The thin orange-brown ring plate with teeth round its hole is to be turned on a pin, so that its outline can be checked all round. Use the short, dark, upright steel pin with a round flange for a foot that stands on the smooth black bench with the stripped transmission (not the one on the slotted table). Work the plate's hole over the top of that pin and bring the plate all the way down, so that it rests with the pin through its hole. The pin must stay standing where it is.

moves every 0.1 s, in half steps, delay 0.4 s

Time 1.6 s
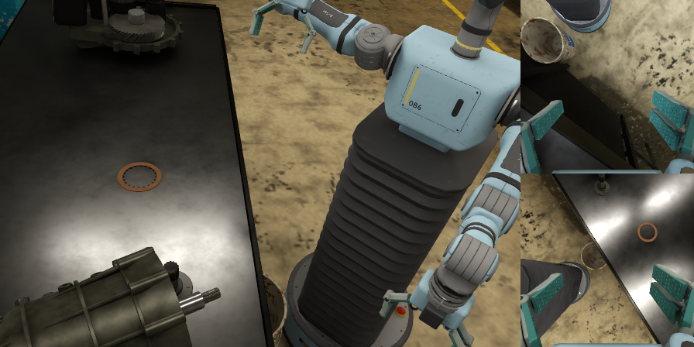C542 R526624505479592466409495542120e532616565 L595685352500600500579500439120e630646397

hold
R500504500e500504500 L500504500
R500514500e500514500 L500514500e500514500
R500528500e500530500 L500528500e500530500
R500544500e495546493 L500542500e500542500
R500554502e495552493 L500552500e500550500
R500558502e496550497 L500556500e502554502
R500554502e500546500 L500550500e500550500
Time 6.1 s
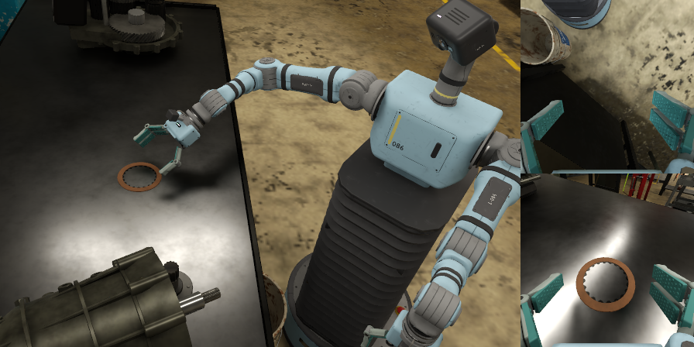C542 R449707483431555453439492579120e528675556 L595717352500600500579500439120e630678397

R489544494
R485540490
R480532485
R478516485
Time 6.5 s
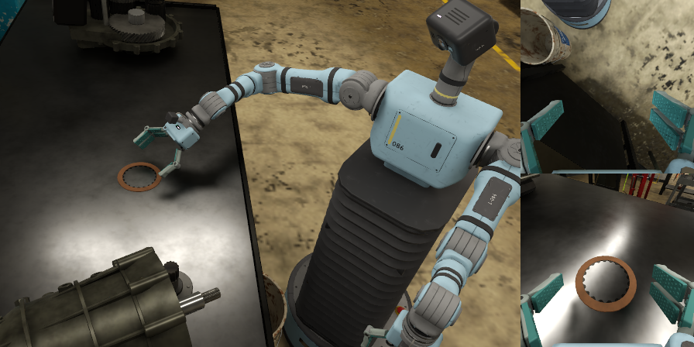C542 R449711482431555453439491579120e529681554 L595717352500600500579500439120e630678397

R478506483
R484502486
R485502488
R491502495
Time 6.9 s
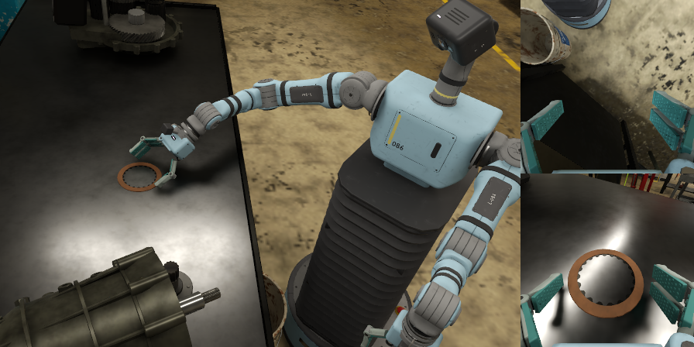C542 R445718480431555453439491579120e529691546 L595717352500600500579500439120e630678398

hold
hold
R498502500502502502491
hold
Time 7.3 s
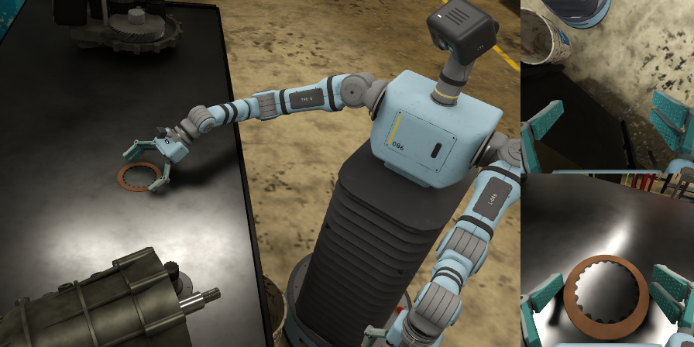C542 R442718477431555453439491579120e529694541 L595717352500600500579500439120e630678398

hold
hold
hold
hold
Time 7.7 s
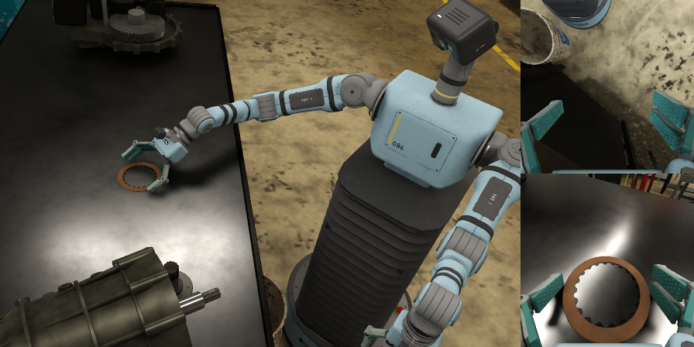C542 R442718477431555453439491579117e529694541 L595717352500600500579500439120e630678397

R498502500
R501490490
R507474477
R516452458500498500500
R525436447498494500500
R531424433500488500500
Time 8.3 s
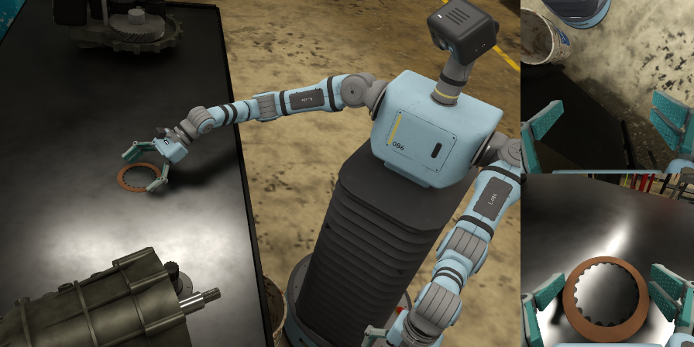C542 R442718477431555454440491579116e529694540 L595717352500600500579500439120e630678397

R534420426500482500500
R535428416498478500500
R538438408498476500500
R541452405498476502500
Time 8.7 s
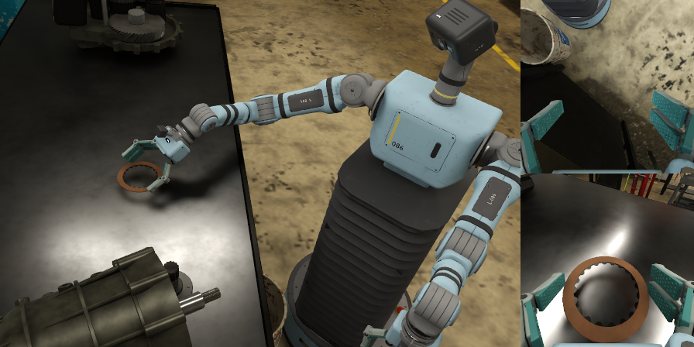C542 R445708468431555452438491578116e526694533 L595717352500600500579500439120e630678398

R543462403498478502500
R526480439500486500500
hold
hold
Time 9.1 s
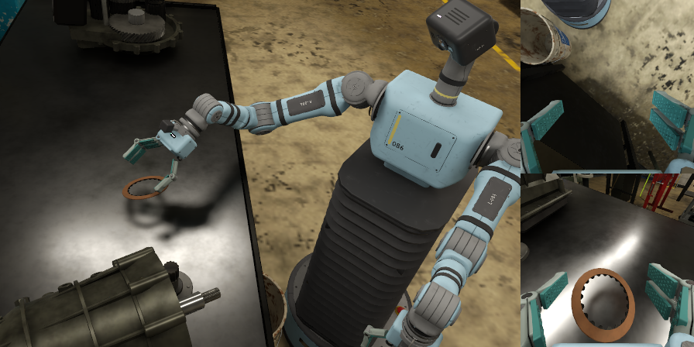C542 R453694450440555443427491568111e524694517 L595717352500600500579500439120e630678398

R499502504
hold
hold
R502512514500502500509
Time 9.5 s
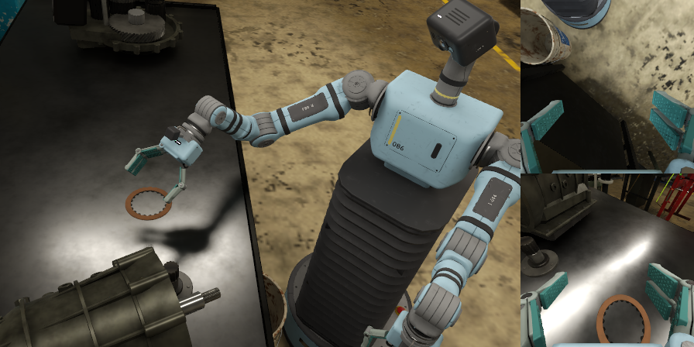C542 R457690439445556438422490561111e525693509 L595717352500600500579500439120e630678397

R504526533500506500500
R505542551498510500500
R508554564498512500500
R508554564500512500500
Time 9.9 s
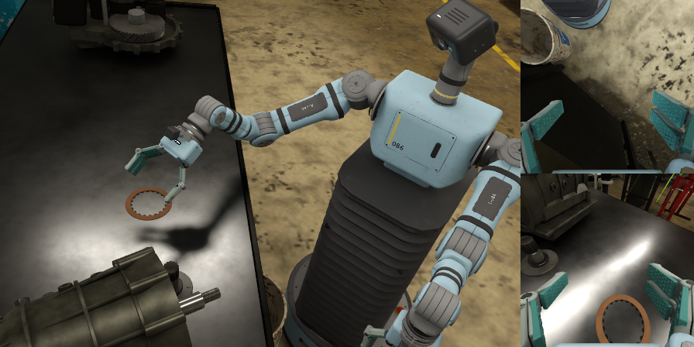C542 R457691440445555438422491561111e525694511 L595717352500600500579500439120e630678397

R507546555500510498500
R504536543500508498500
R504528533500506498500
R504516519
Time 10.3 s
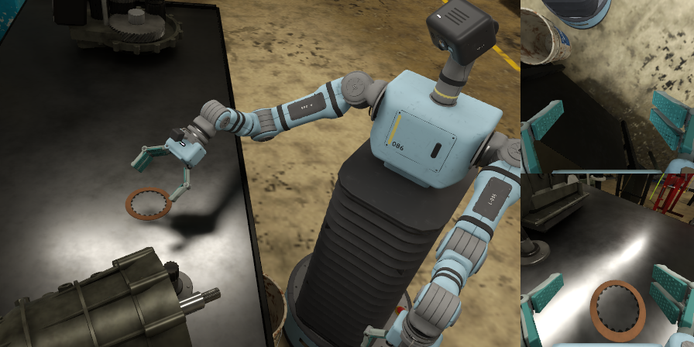C542 R459700451440554442427491567120e527698527 L595717352500600500579500439120e630678397

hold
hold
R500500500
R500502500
